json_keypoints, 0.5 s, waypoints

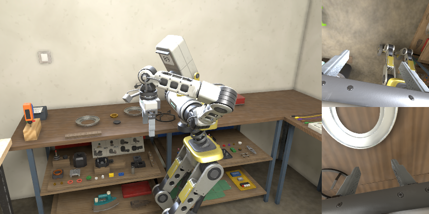R 105 -680 79, -7 0 -100, 2 -100 0, 68. L 321 346 344, 0 0 -100, 0 -100 0, 110. Base. Camera 518 1285 789, -24 -90 -35, -97 25 1
{"right": {"points": [113.5, -680.1, 198.8, 104.0, -636.2, 79.2, 105.4, -723.9, 79.0]}, "left": {"points": [320.9, 346.1, 463.8, 321.0, 281.1, 343.8, 320.9, 411.1, 343.8]}, "base": [0.0, 0.0, 0.000]}

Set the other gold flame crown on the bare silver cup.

{"right": {"points": [284.9, -629.3, 177.6, 312.8, -589.0, 58.2, 279.9, -677.9, 58.2]}, "left": {"points": [320.8, 346.0, 464.1, 321.0, 281.0, 344.1, 320.8, 411.0, 344.1]}, "base": [-0.2, 0.0, 0.000]}
